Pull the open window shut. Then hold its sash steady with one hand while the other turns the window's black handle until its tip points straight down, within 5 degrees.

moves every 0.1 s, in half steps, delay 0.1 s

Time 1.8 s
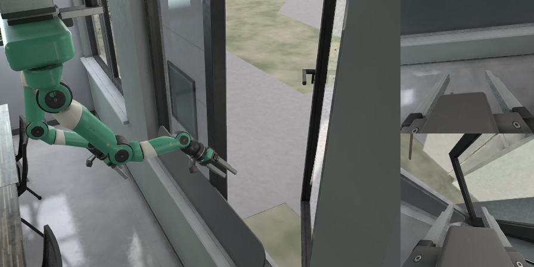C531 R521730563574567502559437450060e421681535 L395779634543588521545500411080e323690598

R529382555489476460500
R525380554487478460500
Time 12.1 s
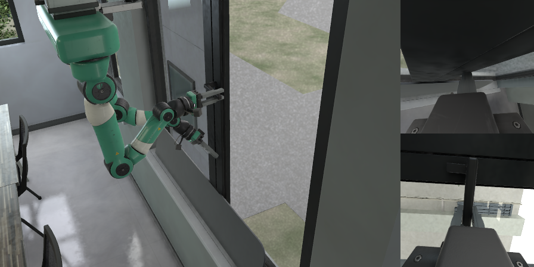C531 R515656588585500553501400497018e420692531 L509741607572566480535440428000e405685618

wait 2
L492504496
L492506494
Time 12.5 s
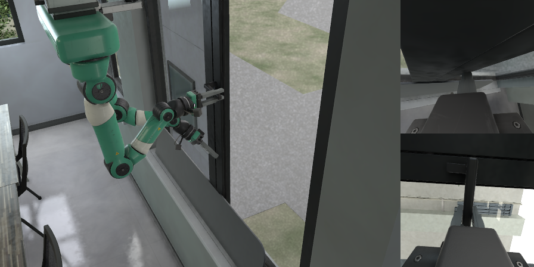C531 R515656588585500553501400497018e420692531 L508741607572566480535440428000e405685618

hold
L494504496
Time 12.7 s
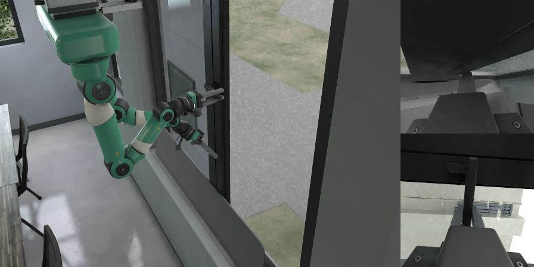C531 R515656588585500553501400497018e420692531 L508742606572567480535440428000e404685618

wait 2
L498502500
L502502500
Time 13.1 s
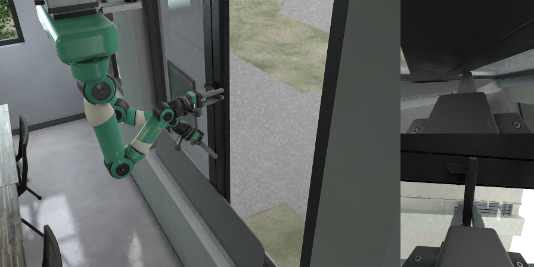C531 R515656588585500553501400497018e420692531 L508742606572567480535440428000e404685618

hold
hold
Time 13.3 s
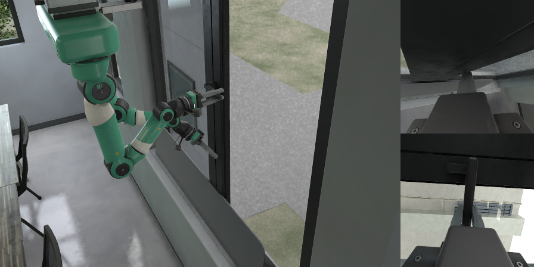C531 R515656588585500553501400497018e420692531 L508742606572567480535440428000e405685618

L496502498
hold
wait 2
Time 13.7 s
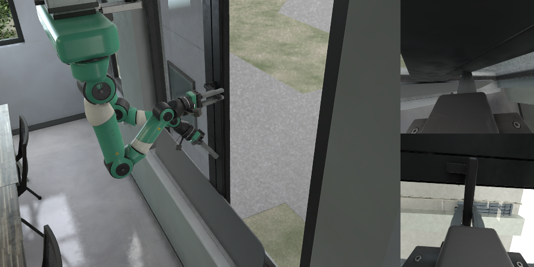C531 R515656588585500553501400497018e420692531 L509742606572567480535440428000e405684618

L498502500
L502502502
hold
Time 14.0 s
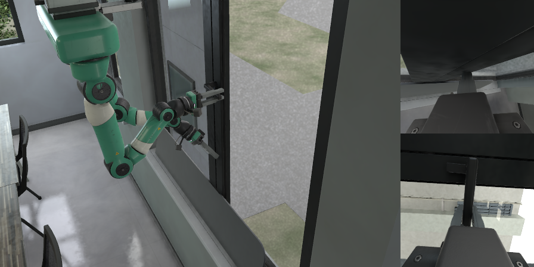C531 R515656588585500553501400497018e420692531 L509742607572567480535440428000e405684618

hold
hold
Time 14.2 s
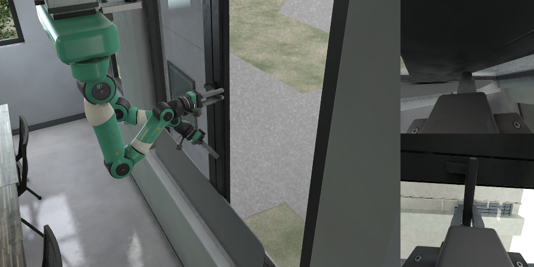C531 R515656588585500553501400497018e420692531 L509742607572567480535440428000e406684618

R482510492510500506500 L500502500
R484520496522500511500 L502502500
R484532498534498517500
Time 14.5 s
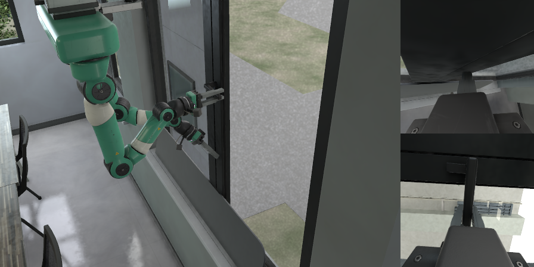C531 R515656588585499553502400495018e420692531 L509742607572567480535440428000e406684618

R484540502543498521500
R482544504545498523500
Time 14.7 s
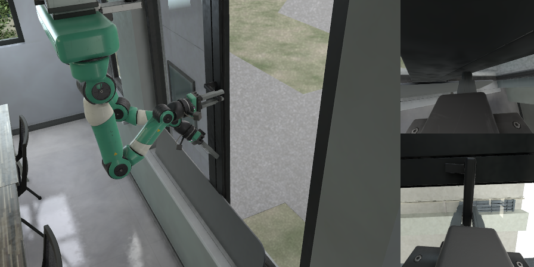C531 R515658588585498553507401485019e418692530 L509742607572567480535440428000e406684618

R480544507547500525500
R478544511547498525500 L502500502
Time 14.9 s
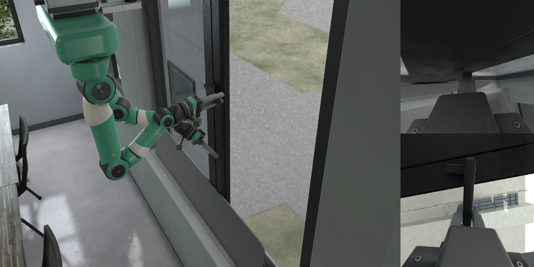C531 R515660588585496553513405473019e416692529 L509742607572567480535440428000e406684618

R478542513545498525500
R476540517545498523500
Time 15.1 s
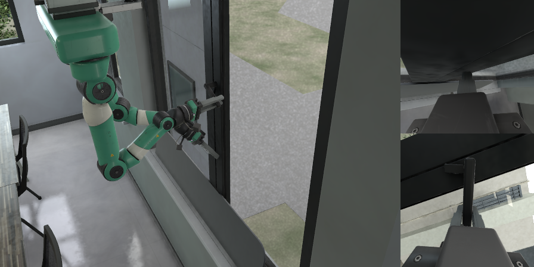C531 R514663589585495552519410460019e415692528 L509742607572567480535440428000e406684618

R477538519545500525500
R475536521547500525500
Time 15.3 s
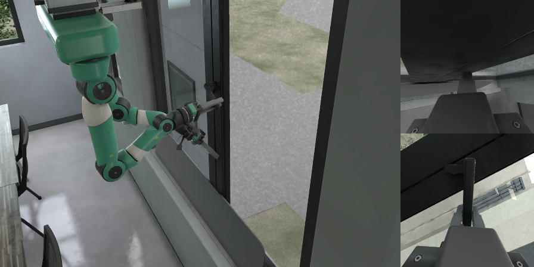C531 R514666591585493552525418449019e414692527 L509742607571567479535440428000e406684618

R475532523547500525500
R473528525545498523500
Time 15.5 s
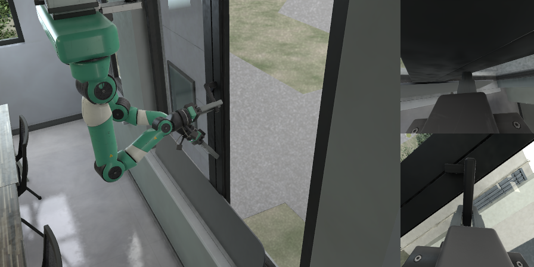C531 R513669592586493550530427438019e413692526 L509742607571567479535440428000e406684618

R473526527545498523500
R471522529545498523500
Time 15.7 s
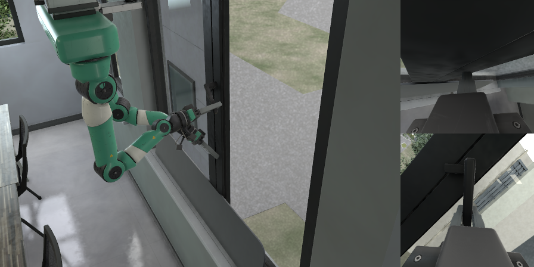C531 R512671594587492549534438430019e413692526 L509742607571567479535440428000e406684618

R471520531547498523500
R471516531547498523500
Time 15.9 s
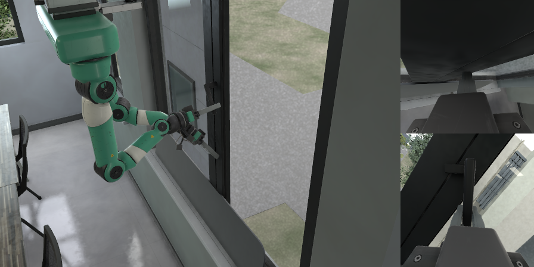C531 R511673596587491548538450422019e413692526 L509742607571567479535440428000e406684618

R469514533547498523500
R469510535545498523500
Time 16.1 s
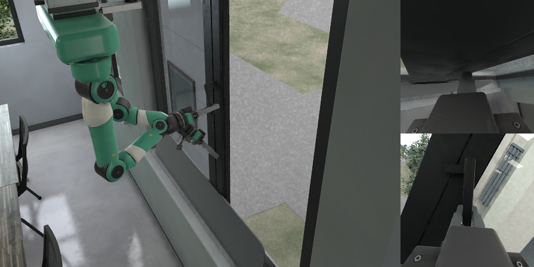C531 R509674599588490547540463416019e413692526 L509742607571567479535440428000e406684618

R469508535545498523500
R469504535545498523500
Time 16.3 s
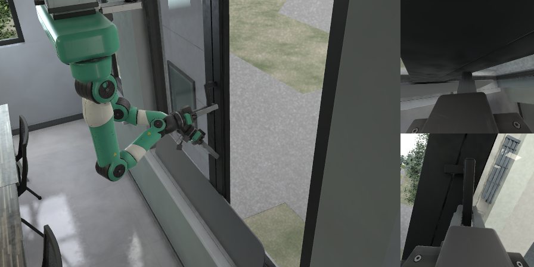C531 R508675601588490546542477412019e414692527 L509742607571567479535440428000e406684618

R469500535545498523500
R471498533541498519500
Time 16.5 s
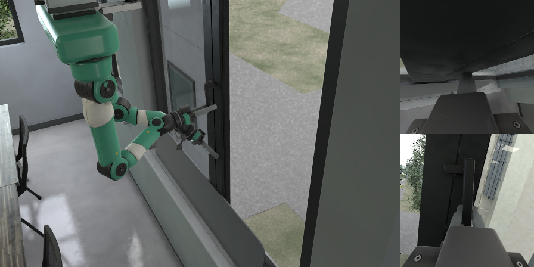C531 R507676604589489544543491410019e415692528 L509742607571567479535440428000e406684618

R473496529532498515500
R477494521522498509500
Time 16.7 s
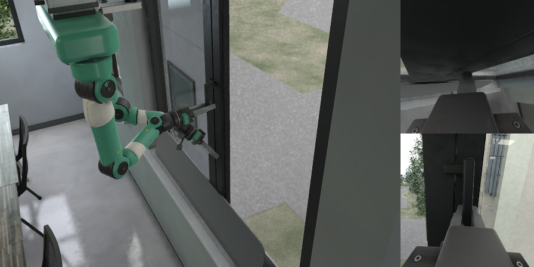C531 R506676606590489543544504410019e416692530 L509742607571567479535440428000e406684618

R480494515512498506500
R480496513 L502500502
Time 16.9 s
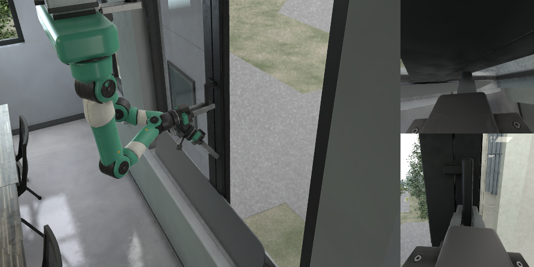C531 R506676607590489543544509410020e417692530 L509742607571567479535440428000e406684618

hold
hold
R488500508 L484500504
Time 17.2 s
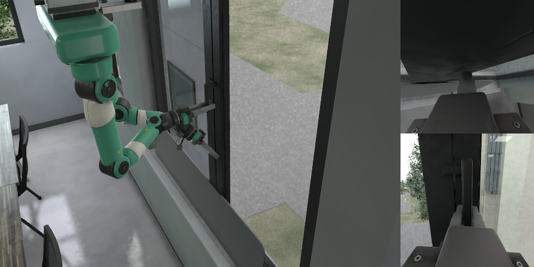C531 R506676607590489543544510411020e417692530 L509742607571567480535440428000e406684618

R496502504504500502522 L466500507
L440502508
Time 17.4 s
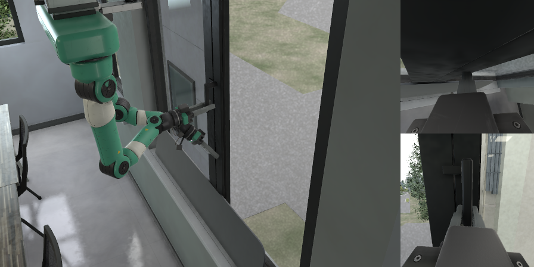C531 R506676607590489543544510411020e417692530 L508742607572567480535440428000e406684618

R494502502502500502540 L428502508500500500540
R488502494502498500540 L424500506498500500540
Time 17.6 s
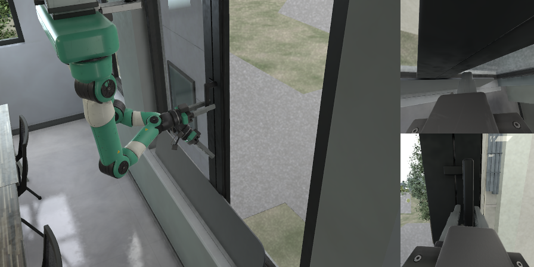C531 R505676607590489543544511411036e416692530 L503742608572567480535440428000e401686619

R476502487500496500537 L428500506498500500540
R449502469500486500500 L434500506500500500540
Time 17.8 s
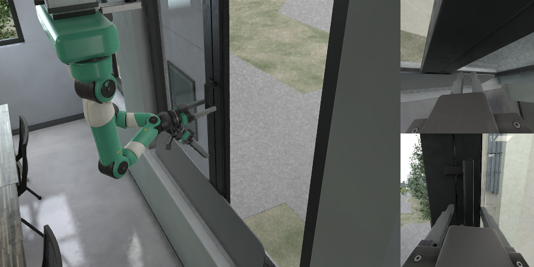C531 R504676607589489544545511411065e416692530 L496742608572567480535440428023e393689619

R427502452500476500500 L444502503500500500540
R420502440500470500500 L456500501500500500535
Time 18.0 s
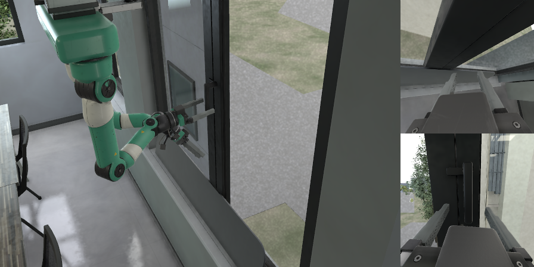C531 R499676604587489547548511413080e414692526 L490742609572567480535440428052e387691618

R428500442500472500500 L470500501
R455498461502482500500 L484500502
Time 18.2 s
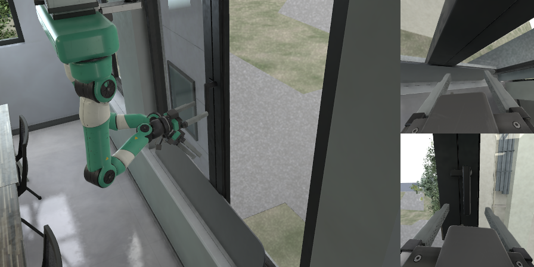C531 R492677598582490556557511418080e407691517 L486742609572567479535440428079e383692618

hold
R496498496
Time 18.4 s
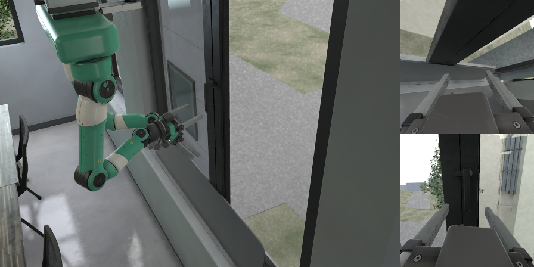C531 R488677595579490560561511421080e402689510 L485742609572567479535440428080e381692618

hold
hold
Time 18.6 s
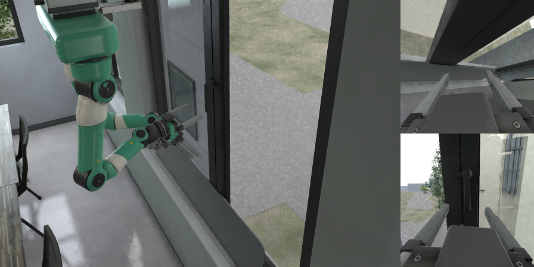C531 R488676595579489560561511422080e401689510 L485742609572567479535440428080e380692618

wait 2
L502498500
L504498502
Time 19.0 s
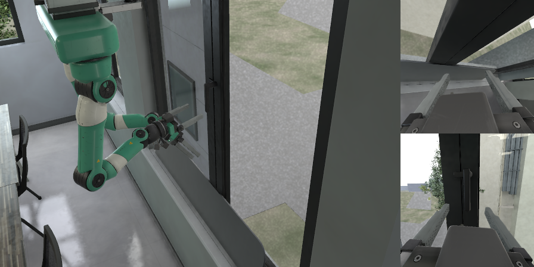C531 R488676595579489560561511422080e401689510 L485742609572567479535440428080e381692618

L506498502
hold
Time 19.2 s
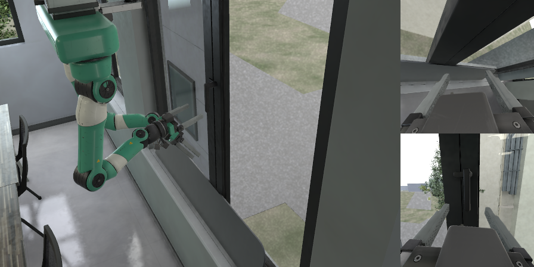C531 R488676595579489560561511422080e401689510 L485742609572567479535440428080e381692618

hold
hold
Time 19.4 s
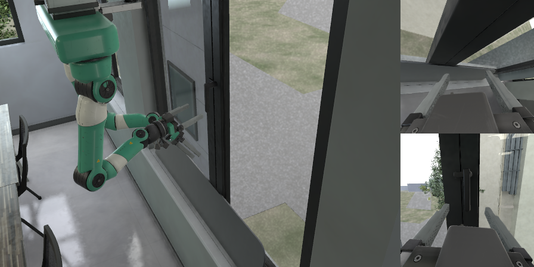C531 R488676595579489560561511422080e401689510 L486742609572567479535440428080e381692618

hold
hold
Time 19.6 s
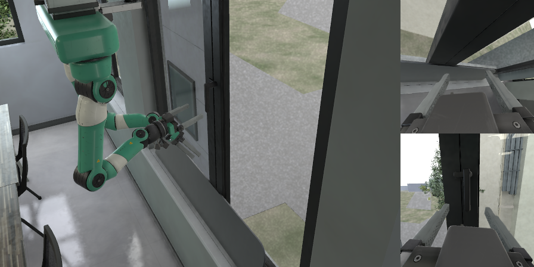C531 R488676595579489560561511422080e401689510 L486742609572567479535440428080e381692618

hold
hold
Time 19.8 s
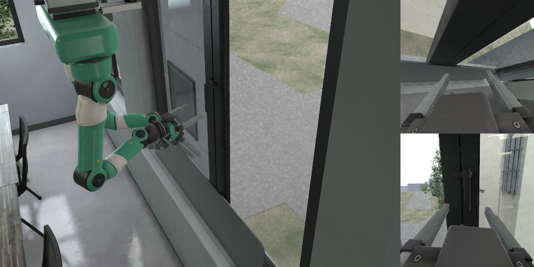C531 R488676595579489560561511422080e401689510 L486742609572567479535440428080e381692618

hold
hold
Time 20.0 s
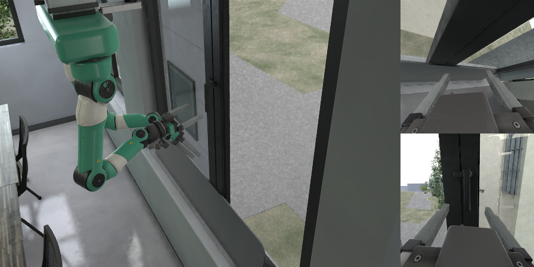C531 R488676595579489560561511422080e401689510 L486742609572567479535440428080e381692618

done
